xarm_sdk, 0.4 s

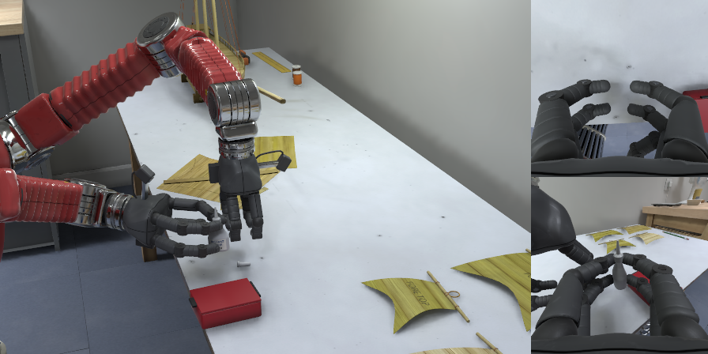R 648 119 95, 97 21 -14, 21 -98 0, 2, tips 18 -10 146, 18 8 146, -18 15 146, -18 -16 146. L 636 220 43, 1 -1 -100, 65 -76 1, 24, tips 18 20 131, 18 -20 130, -18 -20 130, -18 20 130. Camera 1254 -775 633, -46 80 -38, 88 48 -4
right.set_servo_cartesian([648.1, 119.0, 95.0, -179.7, -82.2, 11.8])
right.set_gripper_position(16)
right.move_thumb(18.1, -10.4, 145.6)
right.move_index(18.4, 8.0, 145.6)
right.move_middle(-18.4, 15.3, 145.8)
right.move_ring(-18.4, -15.5, 146.3)
left.set_servo_cartesian([635.5, 220.3, 43.1, 179.5, -0.1, 40.4])
left.set_gripper_position(161)
left.move_thumb(18.3, 20.3, 130.8)
left.move_index(18.4, -19.6, 130.1)
left.move_middle(-18.4, -19.6, 130.3)
left.move_ring(-18.4, 19.6, 130.1)

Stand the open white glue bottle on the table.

right.set_servo_cartesian([648.1, 119.1, 94.2, -179.8, -82.3, 11.7])
right.set_gripper_position(0)
right.move_thumb(17.9, 11.8, 133.1)
right.move_index(19.4, -20.4, 128.8)
right.move_middle(-17.4, -14.7, 130.8)
right.move_ring(-17.4, 15.4, 130.2)
left.set_servo_cartesian([638.9, 218.0, 40.2, 179.6, 0.0, 40.4])
left.move_thumb(18.3, 20.4, 130.1)
left.move_index(18.4, -19.8, 130.3)
left.move_middle(-18.4, -19.9, 130.4)
left.move_ring(-18.4, 19.9, 130.3)
